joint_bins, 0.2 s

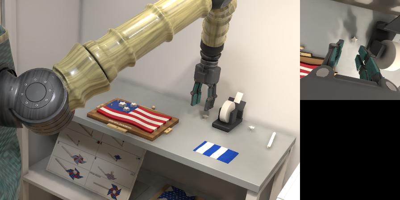R joints 137 42 4 85 -42 -53 29, 761 -599 71, 0 1 -100, -49 -87 -1, 45. Torso joints 616. Camera -892 -555 782, 91 8 -40, 13 -99 10

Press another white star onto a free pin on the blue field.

125 129 127 126 128 132 134 103 129
